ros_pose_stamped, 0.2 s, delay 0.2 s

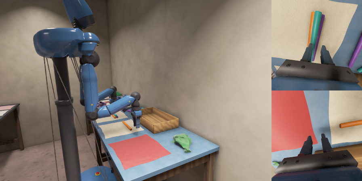R 368 -240 84, 0 0 -100, -4 100 0, 32. L 332 310 64, 0 0 -100, 100 6 0, 30. Base. Camera -22 -1254 541, 36 92 -17, 93 -37 -4
right_pose: {position: {x: 0.3677, y: -0.2404, z: 0.0844}, orientation: {x: -0.018, y: 1.000, z: 0.001, w: 0.000}}
right_gripper: {position: 0.0324}
left_pose: {position: {x: 0.3324, y: 0.3099, z: 0.0642}, orientation: {x: 0.686, y: 0.727, z: -0.002, w: 0.001}}
left_gripper: {position: 0.0301}
base: {forward: 0.0000, left: 0.0000, turn_left: 0.000}

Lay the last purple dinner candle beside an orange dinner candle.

right_pose: {position: {x: 0.3681, y: -0.2403, z: 0.0843}, orientation: {x: -0.018, y: 1.000, z: 0.001, w: 0.000}}
left_pose: {position: {x: 0.3934, y: 0.3103, z: 0.0704}, orientation: {x: 0.663, y: 0.749, z: -0.001, w: 0.001}}
left_gripper: {position: 0.0341}
base: {forward: 0.0001, left: 0.0000, turn_left: 0.000}
